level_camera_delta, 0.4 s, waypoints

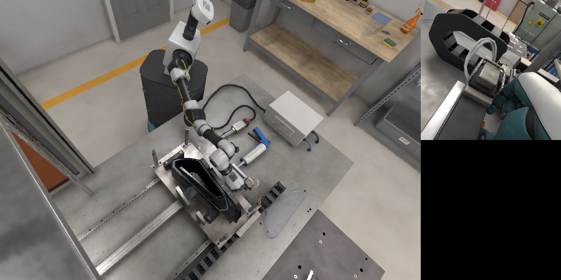R 269 1114 390, 22 97 1, 67 -14 -73, 12, tips 15 28 124, 15 66 125, 6 44 74, -10 40 66, -22 39 60. Base. Camera 1182, 10 86 50, 99 -11 0

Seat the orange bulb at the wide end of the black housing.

R502514501500500500499t500500500i500500500m500500500r500500500l500500500 B500500500
